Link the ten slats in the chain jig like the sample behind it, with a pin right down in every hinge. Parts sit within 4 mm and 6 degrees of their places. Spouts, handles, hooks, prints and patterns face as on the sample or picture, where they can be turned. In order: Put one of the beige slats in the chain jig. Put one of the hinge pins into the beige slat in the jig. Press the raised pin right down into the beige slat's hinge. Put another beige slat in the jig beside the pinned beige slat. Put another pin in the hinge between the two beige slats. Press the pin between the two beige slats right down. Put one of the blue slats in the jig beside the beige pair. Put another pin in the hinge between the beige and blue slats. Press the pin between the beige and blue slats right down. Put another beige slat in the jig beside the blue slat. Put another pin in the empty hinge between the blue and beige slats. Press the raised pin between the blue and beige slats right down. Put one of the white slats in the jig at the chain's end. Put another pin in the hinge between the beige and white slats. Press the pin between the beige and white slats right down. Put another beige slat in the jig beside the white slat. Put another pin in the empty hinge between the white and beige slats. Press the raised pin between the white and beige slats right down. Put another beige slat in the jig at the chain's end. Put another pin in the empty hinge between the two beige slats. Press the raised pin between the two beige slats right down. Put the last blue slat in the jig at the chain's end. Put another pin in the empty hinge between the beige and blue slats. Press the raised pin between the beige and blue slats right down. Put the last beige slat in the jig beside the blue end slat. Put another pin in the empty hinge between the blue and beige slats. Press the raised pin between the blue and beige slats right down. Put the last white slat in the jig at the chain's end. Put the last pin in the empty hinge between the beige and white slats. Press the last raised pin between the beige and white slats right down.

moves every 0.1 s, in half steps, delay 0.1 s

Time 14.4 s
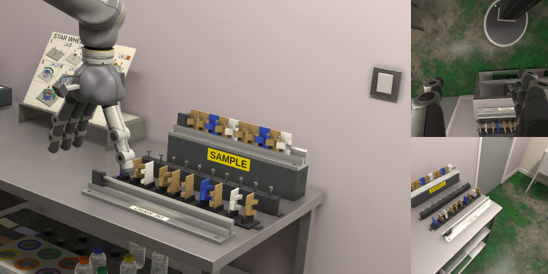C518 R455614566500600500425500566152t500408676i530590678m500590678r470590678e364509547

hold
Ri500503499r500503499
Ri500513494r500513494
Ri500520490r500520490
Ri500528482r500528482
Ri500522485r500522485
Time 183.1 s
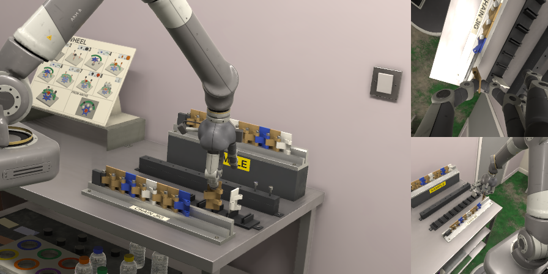C518 R516663671506599514535485592000t500489675i530599675m500509677r470603673e449522637

R476502498500534500500
R487502498500518500500i500498501
Ri500498501
hold
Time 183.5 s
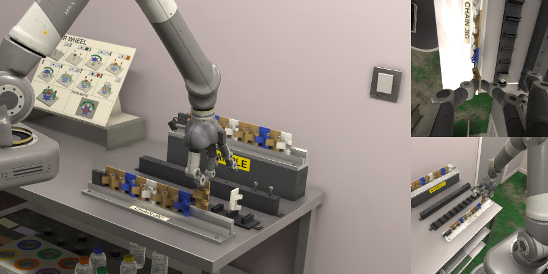C518 R511663670509599513556485582000t500489675i530597676m500509677r470603673e445520639

hold
hold
hold
R497504500500502500500
R497510500
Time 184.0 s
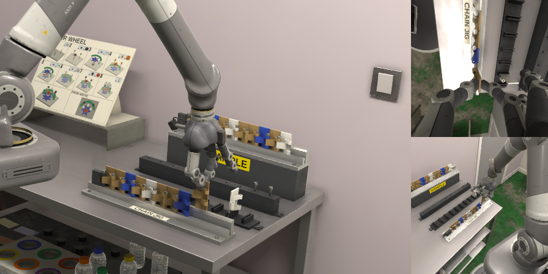C518 R512663670508599512555485582000t500489675i530595676m500509677r470603673e445520639

R500516500
R500520500
R500522500
R500520500
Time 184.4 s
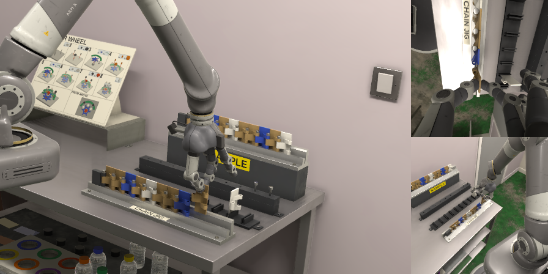C518 R511667670508599512556485581000t500489675i530595676m500509677r470603673e448522640

R500520500
R500522500
R500522500
R500518500
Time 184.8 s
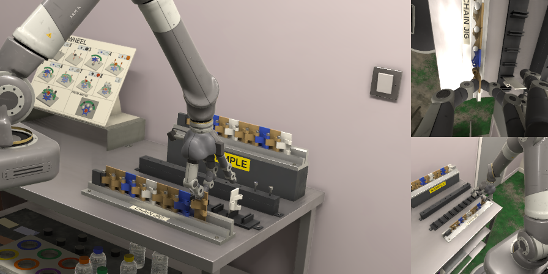C518 R511672670508599512556485581000t500489675i530595676m500509677r470603673e451525641

R499514501
R499510501
R494506503
R493502504
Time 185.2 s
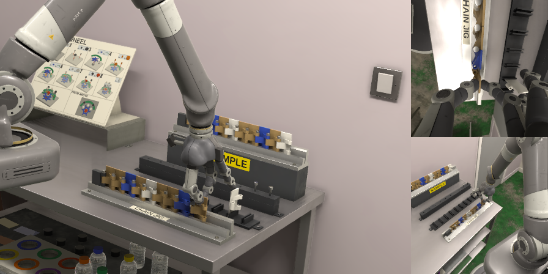C518 R511675671509599512556485581000t500489675i530595676m500509677r470603673e452526641

R490500507
R490498507
R490498507
R491498505
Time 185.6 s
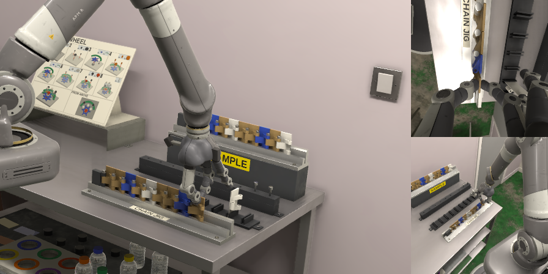C518 R509675672509599512556485581000t500489675i530595676m500509677r470603673e451525642

R493500504
R494500503
hold
hold
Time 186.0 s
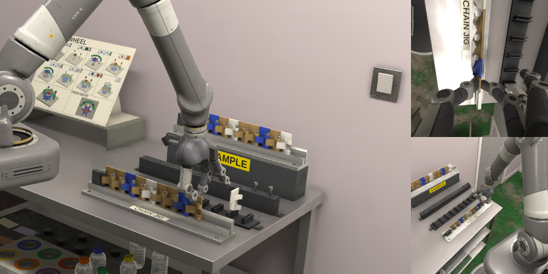C518 R508675673509599512556485581000t500489675i530595676m500509677r470603673e451525642

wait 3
Rt500511495m500481491r500503499
R500500500t500501500m500499500r500501500
Rt500499500m500501500
R500496500t500497500m500502500
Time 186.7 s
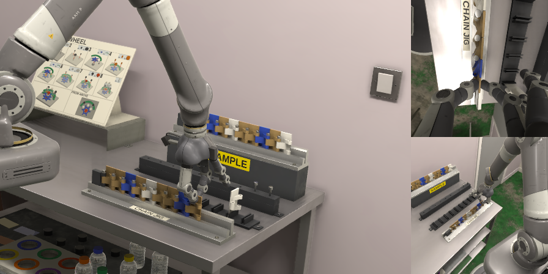C518 R508675673509599512556485581000t500488675i530595676m500511678r470605673e451525642

R500484500t500496499m500503499
R500470500t500491500i500509496m500508500r500506496
R506458506500496500500t500488500i500517491m500511500r500508495
R514452514500488500500t500491501i500520488r500515489
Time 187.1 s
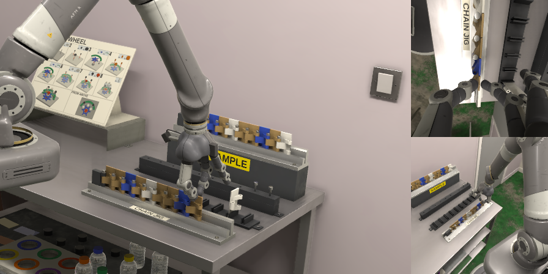C518 R508671673509599512556485582011t500482675i530599675m500516678r470604673e447522641

R530468532499472501500i500519487m500505500r500511492
R550490549497456500500i500513490r500514489
R565502562496444501500i500509493r500513490
R571504568496438501500i500505496
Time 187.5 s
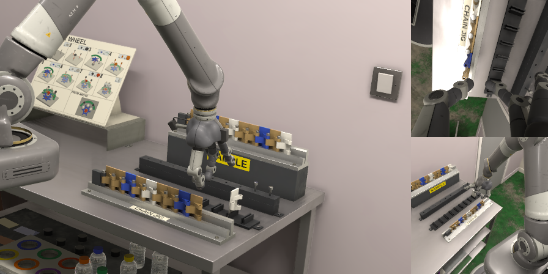C518 R516665681505599513533486593024t500475676i530620661m500523678r470615665e453527643

R571502571497436500500i500503497r500505496
R572502572497436500500r500503497
R575502572497436500500i500501498
R572504572499436499500i500503497r500502498
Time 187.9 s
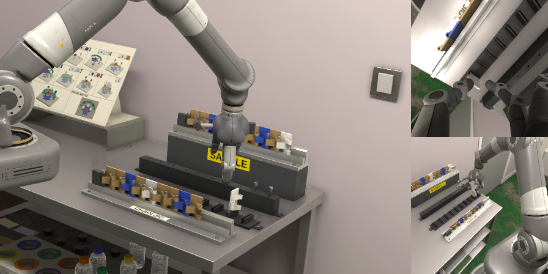C518 R531666697498599510484490598024t500475676i530621660m500523678r470623659e467542648

R569502569500438497500i500503497r500504496
R565502565499442496500i500503497
R557512556499452496500
R544526546500462497500i500503497
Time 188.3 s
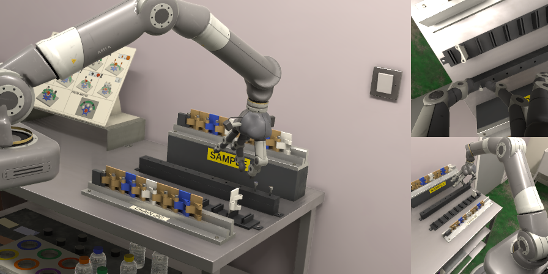C518 R546667711495600507442492581024t500475676i530619662m500523678r470622659e476561656

R528538529500476497500i500503497
R514546512500490497500i500506495
R506538503i500507494
R503524500
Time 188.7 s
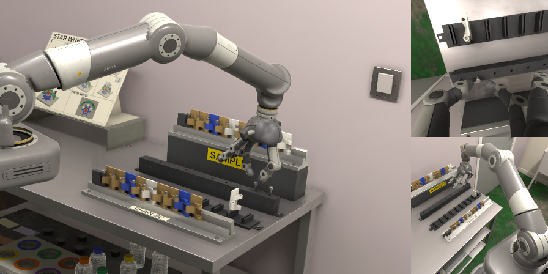C518 R551675717494600505431492571024t500475676i530620662m500523678r470622659e479573660

R500508500
hold
hold
R500500500
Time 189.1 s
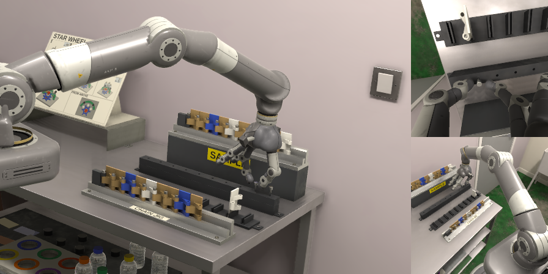C518 R551677717495600505431493572024t500475676i530625657m500523678r470622659e479573660

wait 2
R500502500t500505500m500495500r500503497
hold
R500502500m500495500
R500502500t500505500m500495500r500503497
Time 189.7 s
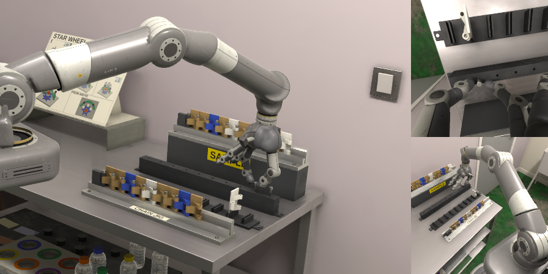C518 R551678717495600506431492572017t500479676i530625657m500519678r470621660e479574660

Rt500505500m500495500
R500502500m500495500
Rt500505500m500495500
R499498499t500502499i500499500m500496498
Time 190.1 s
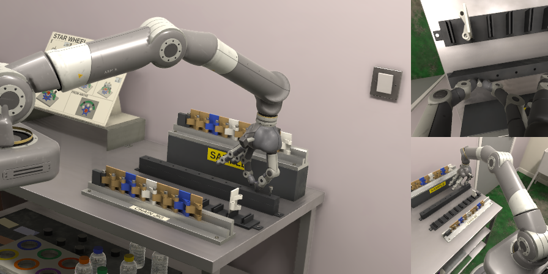C518 R551678717495600506431492572009t500483676i530625657m500515679r470621661e479574660

R499492499t500505498i500497503m500491496r500501499
R500482500t500508496i500493506m500485493r500496503
R500460500i500492506r500493505
R497438497t500509496i500492506m500485494r500493505
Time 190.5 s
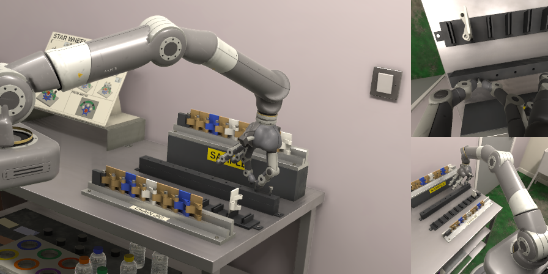C518 R551675717495600506431492572007t500484675i530620661m500514678r470616664e479571659

R483428486i500492506r500496503
R465432472499502501500i500492505r500499500
R447454456499504501500i500492505r500501499
R435478443500506500500i500492505r500501499
